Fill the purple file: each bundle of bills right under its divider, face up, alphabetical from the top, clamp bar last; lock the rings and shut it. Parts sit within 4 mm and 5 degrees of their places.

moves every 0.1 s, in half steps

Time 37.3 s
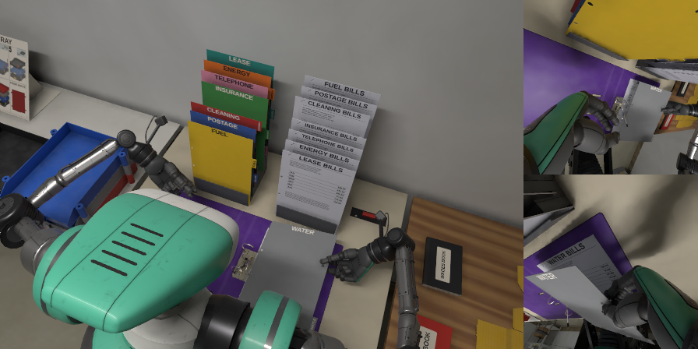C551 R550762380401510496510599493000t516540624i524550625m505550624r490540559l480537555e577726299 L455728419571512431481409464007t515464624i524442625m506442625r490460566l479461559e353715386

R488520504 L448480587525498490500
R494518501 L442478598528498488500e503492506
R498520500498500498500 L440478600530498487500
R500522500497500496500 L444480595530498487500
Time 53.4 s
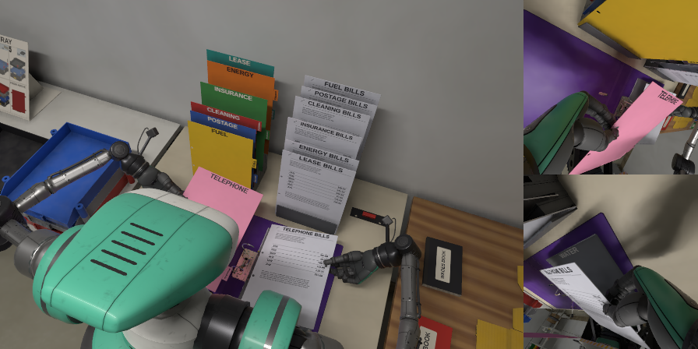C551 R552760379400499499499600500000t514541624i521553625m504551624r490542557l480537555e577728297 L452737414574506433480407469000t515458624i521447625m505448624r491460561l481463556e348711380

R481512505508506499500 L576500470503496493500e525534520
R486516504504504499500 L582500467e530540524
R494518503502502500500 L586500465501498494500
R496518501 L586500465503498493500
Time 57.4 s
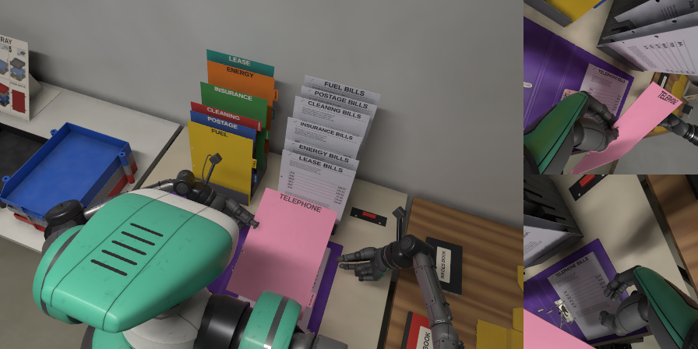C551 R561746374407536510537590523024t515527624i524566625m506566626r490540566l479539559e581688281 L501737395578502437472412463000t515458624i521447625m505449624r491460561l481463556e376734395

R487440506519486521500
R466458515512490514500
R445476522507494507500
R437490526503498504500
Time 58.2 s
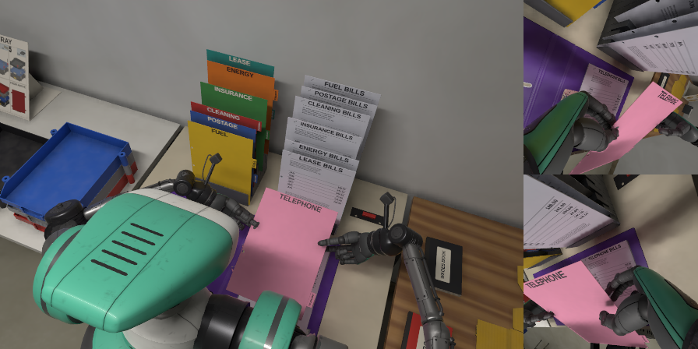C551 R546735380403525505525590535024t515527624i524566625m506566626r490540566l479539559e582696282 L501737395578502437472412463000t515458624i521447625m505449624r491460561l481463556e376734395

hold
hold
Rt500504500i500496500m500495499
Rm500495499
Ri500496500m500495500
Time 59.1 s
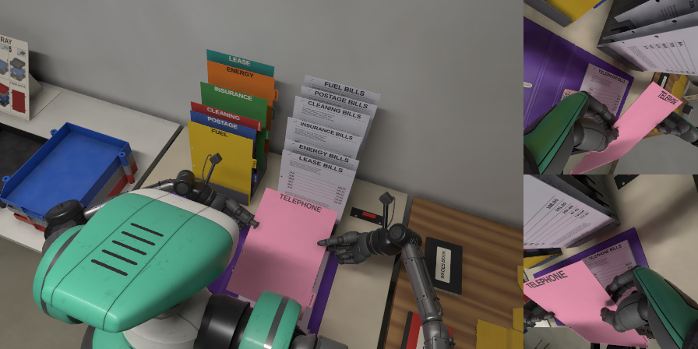C551 R546735380403525505525590535010t516533624i524559625m506558625r490540566l479539559e582696282 L501737395578502437472412463000t515458624i521447625m505449624r491460561l481463556e376734395

Rt499503500i500496500m500496500
Rt500503500i500495500m500495500
Rt500504500i500495500
Rt500504500i500495500m500497500
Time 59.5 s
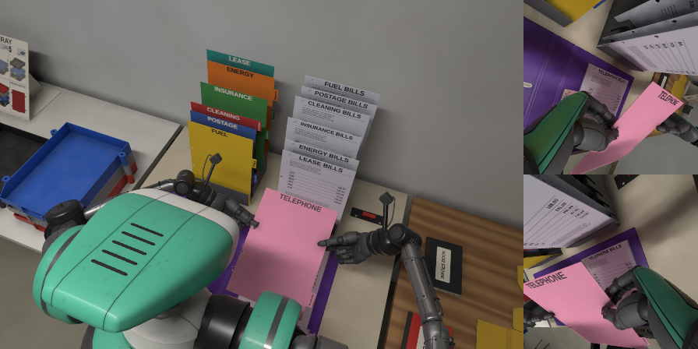C551 R546735380403525505525590535001t515537624i524553625m506552625r490540566l479539559e582696282 L501737395578502437472412463000t515458624i521447625m505449624r491460561l481463556e376734395

Rt500504500
Rt501505499i499497499m500497499
Rt502516493i497492496m499491495r500500498l500501498
Rt504527487i496487494m499486492r500500497l500500497
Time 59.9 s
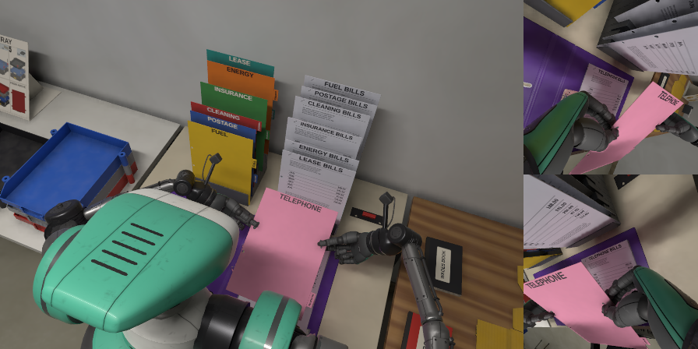C551 R546735380403525505525590535000t515539624i523551625m506551625r490540565l479539558e582696282 L501737395578502437472412463000t515458624i521447625m505449624r491460561l481463556e376734395

Rt504529485i496486493m499485491l501500497
Rt504529486i496485493r500500497l501500497
Rl502498499
hold
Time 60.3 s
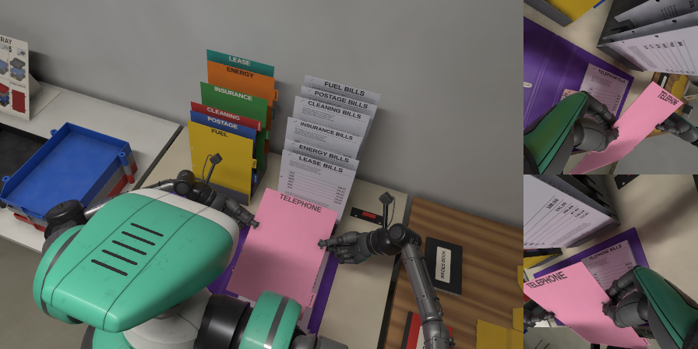C551 R546735380403525505525590535000t515540624i524550625m505550625r491540562l480538556e582696282 L501737395578502437472412463000t515458624i521447625m505449624r491460561l481463556e376734395

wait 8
R500502500 L500502500t501485494i499507497m500507497l499500500
R500504500 L500506500t501500500i500501500m500501500l500500501
R500506500 L500508500t500501500i500499500m500499500l501500500
R500506498 L498506500t500501500i500498500m500498500l501500500
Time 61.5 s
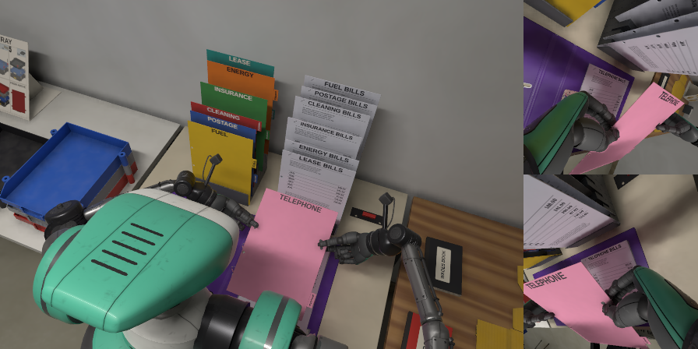C551 R546736380403525505525590535000t515540624i524550625m505551625r491540561l480537556e582697283 L501738395578502437472412463000t515460624i521446625m506448625r491460560l480463556e376735395

R500508498 L487506506t500501500i500497500m500498500
R500508498498500500500 L472504514m500498500
R508510499493500505500 L453502523i500499500
R516514498487498508500 L441498527i500501500
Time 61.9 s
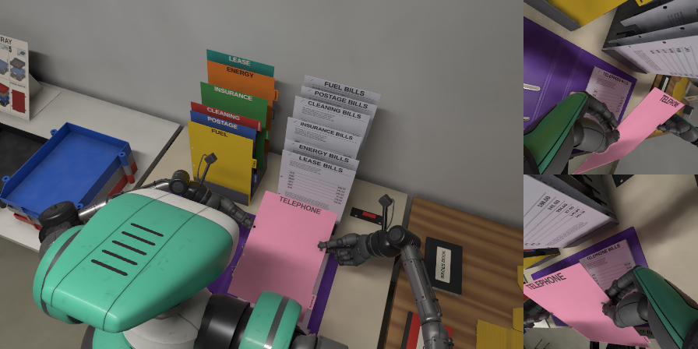C551 R546738380403524505524591533000t515540624i524550625m505550625r491540561l480537556e582698283 L496739398578502437472412463002t515461624i521443625m506445625r491460560l480463556e372733393

R527522494478498513500 L435494526t500501500m500499500r500500501l500499501
R533530491470498517500 L433488524t500502500i502500500m500498500r500500502l499499502
R531542491466498519500 L425482523t500503500i502499500e439452473
R525554492466498517500 L413478525i502498500m501498500r500500502l500499502
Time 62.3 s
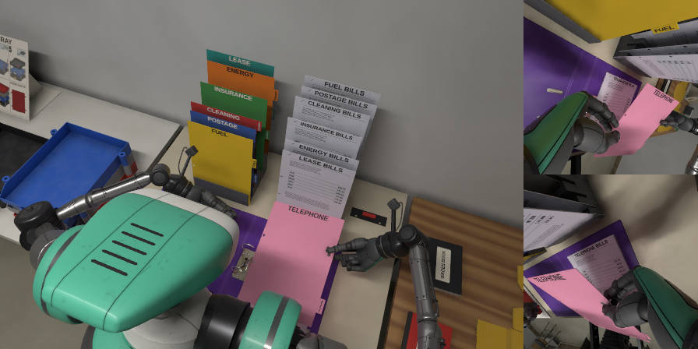C551 R553744378401514500513598516000t515540624i524550625m505550625r491540561l480537556e581712289 L482737403578502437472411463004t515463624i522444625m506443625r491460562l479462557e360726388

R514566496470498513500 L401472529m501499501r499500502l500499502
R504572499473498508500 L397472530l500499501
R498560502481500505500 L409474526r500500502l500499501
R498544502488500502500 L426480521r500500502
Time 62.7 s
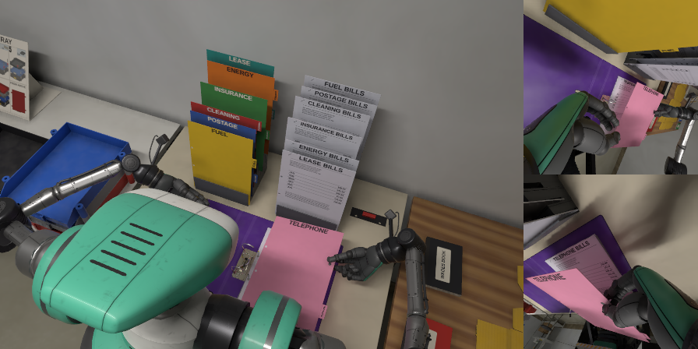C551 R554757378400506497506600497000t515540624i524550625m505550625r491540561l480537556e579722297 L463732409578502438472411463007t515464624i523442625m507442625r490460564l479461559e347711380

R498522502 L457488512
R500508500498500500500 L482494505
R500500500
R500498500
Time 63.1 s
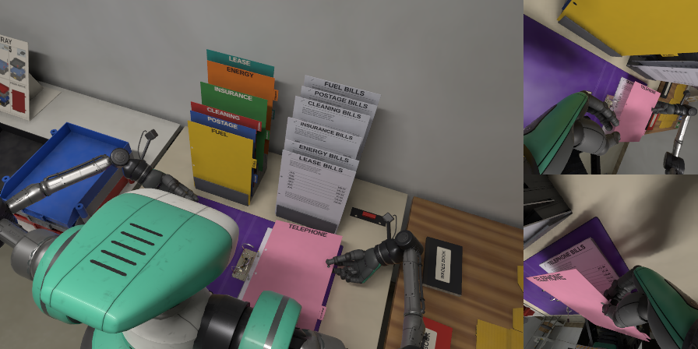C551 R554760378400506497506600495000t515540624i524550625m505550625r491540561l480537556e578723298 L457730410578502437472412463007t515464624i523442625m507442625r490460566l479461560e345705378

R498498500 L498500502502500500500
R489504506498500498500 L490500516508500499500
R477510510495500497500 L481498535514500498500
R474516512 L467496562524500496500
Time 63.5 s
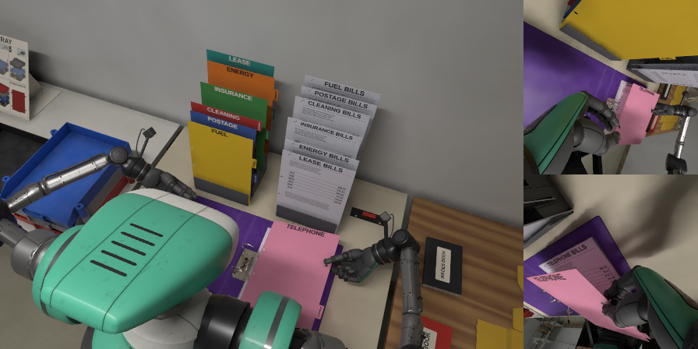C551 R552761379400507497507600493000t515540624i524550625m505550625r491540561l480537556e578724299 L455730413578504437471414458007t515464624i523442625m507442625r490460566l479461560e345705378

R479518509496500499500 L456494583533500493500
R489520506 L446492601541498492500
R496518503 L442492610545498491500
R498518500500500498500 L442490612545498493500
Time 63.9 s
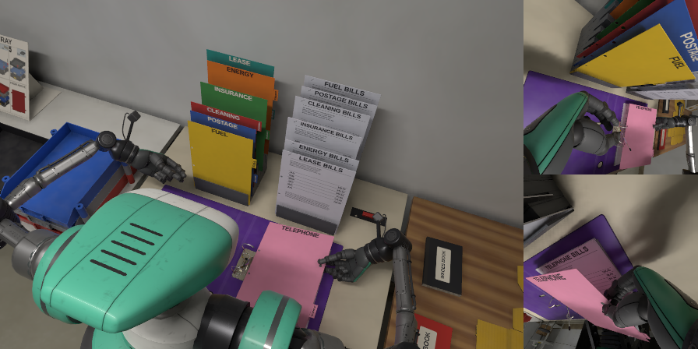C551 R549765381400508497508599492000t515540624i524550625m505550625r491540561l480537556e577726301 L445729433579516441467429437007t515464624i523442625m507442625r490460566l479461560e346707378

R498520500 L447492607544500493500
R500522500497500496500 L464492598543500491500
R500524500497500496500 L481494590543498491500e530536528
R500514498 L502494583545498493500e535532531
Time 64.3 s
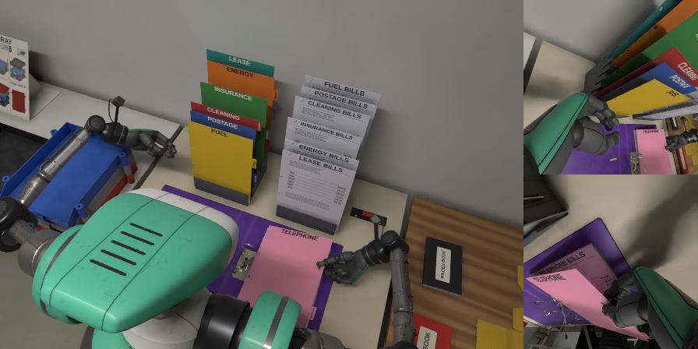C551 R549769381401510496510599490000t515540624i524550625m505550625r491540561l480537556e577728301 L437728454580529448464453419007t515464624i523442625m507442625r490460566l479461560e351715383

R500506498500500498500 L518494576545498493500e539534533
L529492570543498491500e544534534
L532494564539498492500
L528494550532498495500
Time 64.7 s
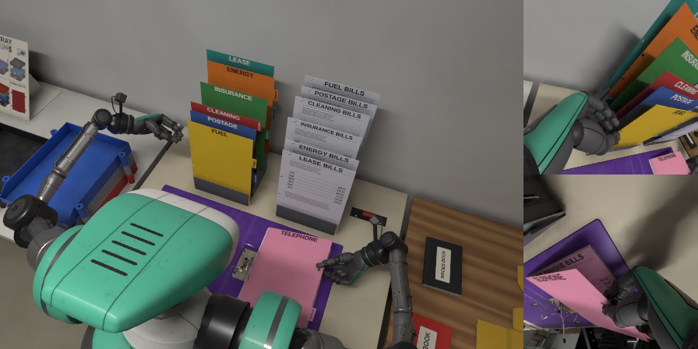C551 R549770381401511496511599490000t515540624i524550625m505550625r491540561l480537556e577728301 L441728469582539458463481409007t515464624i523442625m507442625r490460566l479461560e360722390

L521496533522498497500
L510498515512498498500
hold
L500498500
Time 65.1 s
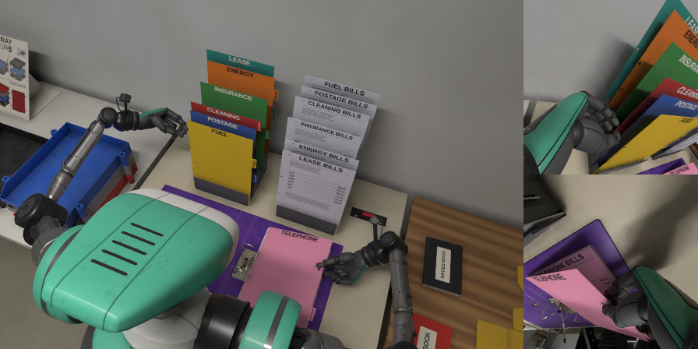C551 R549770381401511496511599490000t515540624i524550625m505550625r491540561l480537556e577728301 L444728474583542463463491407007t515464624i523442625m507442625r490460566l479461560e363724392

hold
Rt503522490i496489495m500489494l499500500
R500498500501502496500t501508497i499496498m500496498l499500500
R500498500502502490500t500499500i500501500m499500500l501500500
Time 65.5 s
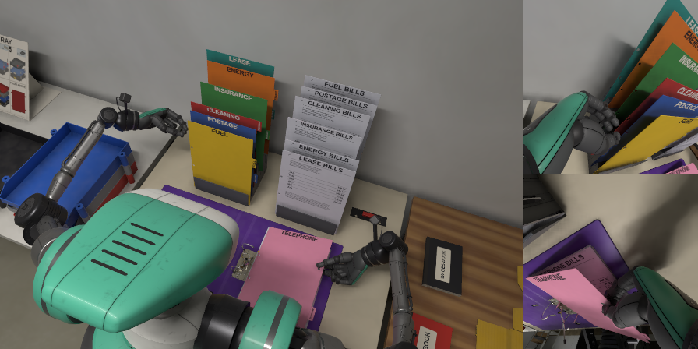C551 R549770381401513497513599491000t515539624i524550625m506550625r491540561l479537556e577728301 L444728474583542463463491407007t515464624i523442625m507442625r490460566l479461560e363724392

R498498498501504480500t500499500m498502500l501500500
R497502496502508473500t500499500i500502500m499502500e513470476
R501508494503510465500t500499500i500503500m500503500
R503512493504512459500t500497500i500503500m500503500
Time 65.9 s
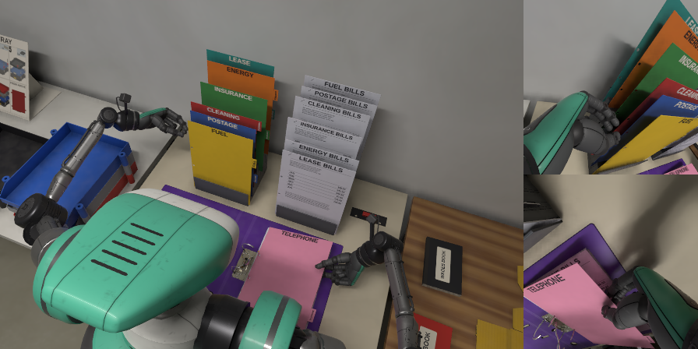C551 R549772380406533503533594491002t515537624i524553625m505554625r491540561l480537556e579722296 L444728474583542463463491407007t515464624i523442625m507442625r490460566l479461560e363724392

R505510493505512455500t500498500
R505506491505512455500t500500499
R505504491504512459500t500501500
R507506493503510465500t500501500
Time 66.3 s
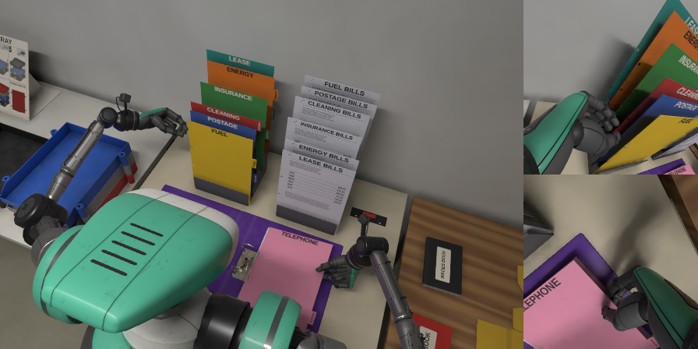C551 R550775379420559512558581490004t515536624i524555625m505555625r491540561l480537556e581715291 L444727474583542463463491407007t515464624i523442625m507442625r490460566l479461560e363724392

R511506494501506480500
R515504494
R515502494
R517498493
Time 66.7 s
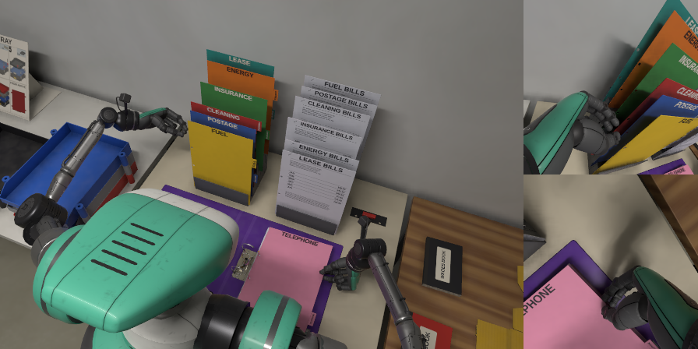C551 R553776378424564514563577489004t515536624i524555625m505555625r491540561l480537556e581713289 L444727474583542463463491407007t515464624i523442625m507442625r490460566l479461560e363724392

R523488490
R529478492502498502500i500502500m500502500r500500501l500500501
R531470501505494505500m501502500r500500502
R531462518507488509500t500499500i500503500m501502500r500500503
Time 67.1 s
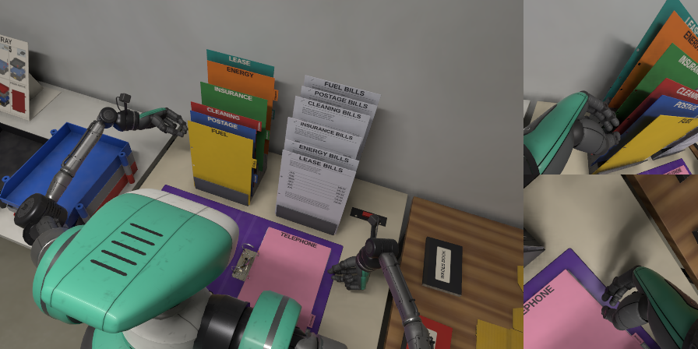C551 R559771377422562513561579492006t515536624i524557625m506557625r491540563l479537557e582709287 L444727473583542463463491407007t515464624i523442625m507442625r490460566l479461560e363724392

R532450538511478517500l500501501
R535440555515472522500r499500502
R539430569518466528500r499500502l500501501
R542422575521464529500
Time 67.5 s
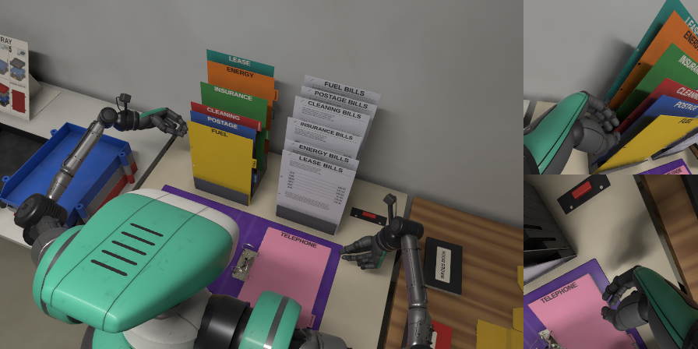C551 R566758389412548502547587513008t515535624i524558625m506558625r490540565l479538558e581717297 L444727473583542463463491407007t515464624i523442625m507442625r490460566l479461560e363724392

R538422575526468524500l500501501
R533428572529474518500
R530430568536484509500l500501501
R530430568543492504500
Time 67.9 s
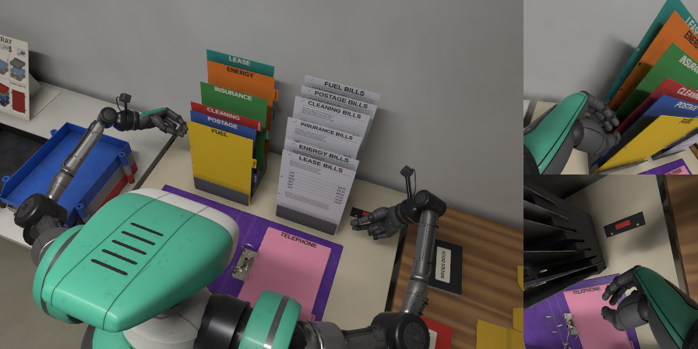C551 R573742403408538496534586539008t515535624i524558625m506558625r490540566l479539559e578720316 L444728474583542463464491407007t515464624i523442625m507442625r490460566l479461560e363724392

R531428572554500496500l500500501
R532426578562506493500e498492514
R535422584568510492500e498496510
R535418588572510493500
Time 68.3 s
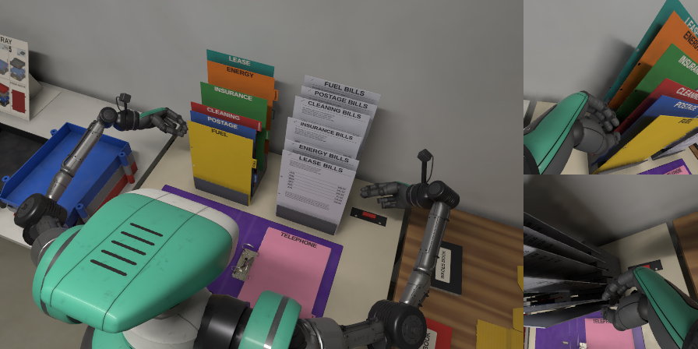C551 R580727420409539515538560570008t515535624i524558625m506558625r490540566l478539560e578719321 L444727473583542463463491407007t515464624i523442625m507442625r490460566l479461560e363723392

R536416590574510493500
R533418588571512491500
R532428580566512492500
R527440569556510494500
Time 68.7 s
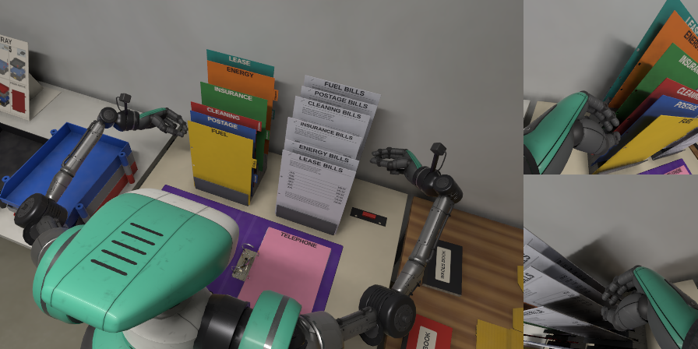C551 R586711438413531538545520587008t515535624i524558625m506558625r490540566l478539560e574720329 L444727474583542463463491407007t515464624i523442625m507442625r490460566l479461560e363724392

R520456550542508496500
R513470532528506498500
R509484517516504500500
hold
